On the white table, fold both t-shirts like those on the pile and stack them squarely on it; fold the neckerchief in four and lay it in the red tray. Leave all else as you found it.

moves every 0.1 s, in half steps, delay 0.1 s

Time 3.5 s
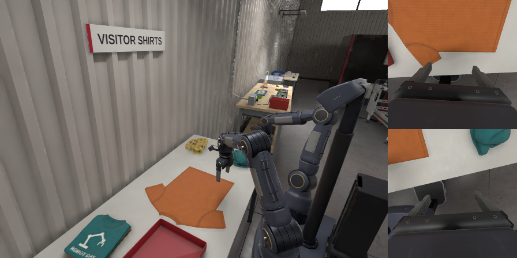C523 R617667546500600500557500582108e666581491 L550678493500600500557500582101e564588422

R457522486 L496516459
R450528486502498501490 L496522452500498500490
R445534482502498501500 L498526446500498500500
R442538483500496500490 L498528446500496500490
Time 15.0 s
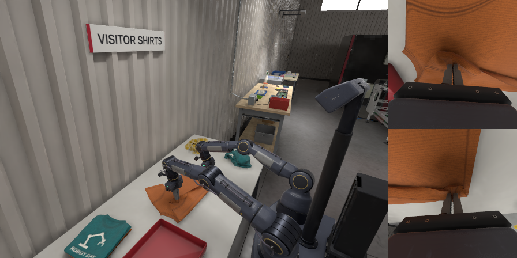C523 R545718549540588475551501586004e587644525 L487717490519597488551500586003e528641441

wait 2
Re497506501 L503500499e498510503
Re496504499 Le497506505
Re494500501 L502500497e497500505
Re493498500 Le497496505
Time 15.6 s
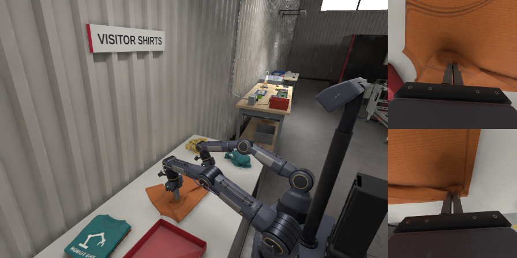C523 R545718549540588475551501586004e586643525 L487717490519597488551500586003e528640441

R502502497e493498500 Le497496505
Re493498500 Le497496505
R503500499e493498500 L502500497500500500500e497498505
Re494498498 Le497496508
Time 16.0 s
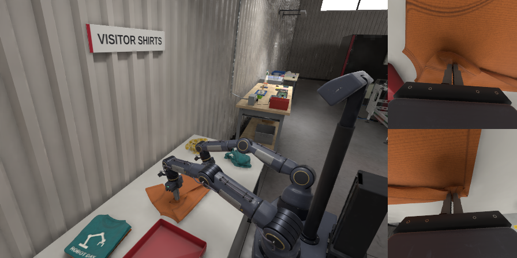C523 R545718549540588475552501586004e586641525 L487717490519597488551500586003e527638442

Re492498497 Le498496506
R502498497e493500496 Le497498505
Re493500496 L501496498e498500506
Re493502496 Le501500506
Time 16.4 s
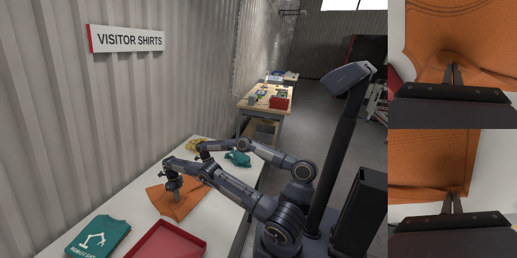C523 R545718549540588475551501586004e584639525 L487717490519597488551500586003e527636443

Re494504494 Le501502506
R504498498
hold
hold
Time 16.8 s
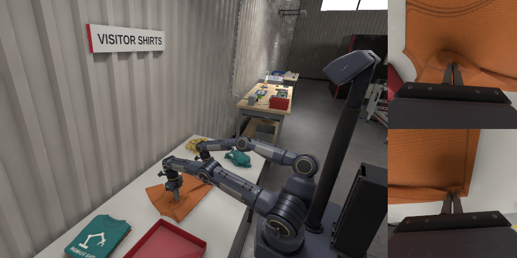C523 R545718549540588475552501586004e584639524 L487717490519597488551500586003e527635443

hold
hold
hold
hold
R505498496 L505496496
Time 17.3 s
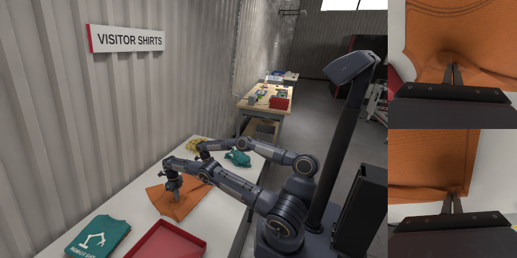C523 R545718549540588475551501586004e584638524 L487717490519597488551500586003e527635443

R506498494 L506496494 B502500500
R509496494 L507498493 B504500500
R509498494 L510500492 B505500500
R511498491 L511498491 B505500500
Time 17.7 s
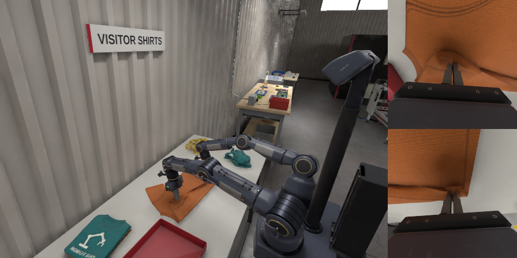C523 R545718549540588475551501586004e584636526 L487717490519597488551500586003e526632443

R515496488 L514496490 B507500500
R515498488 L516498487 B508500500
R517498489 L516498487 B509500500
R519498486 L519498486 B510500500
